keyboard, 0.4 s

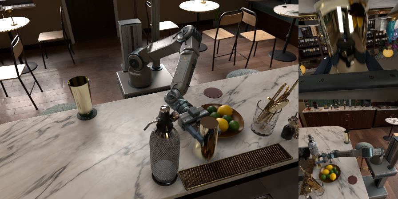R 191 605 588, 47 6 -88, 88 -1 48, 70. Camera 706, -2 60 80, 100 4 0

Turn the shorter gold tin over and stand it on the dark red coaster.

> a16 r70 w17 k1 e1 l5 x10
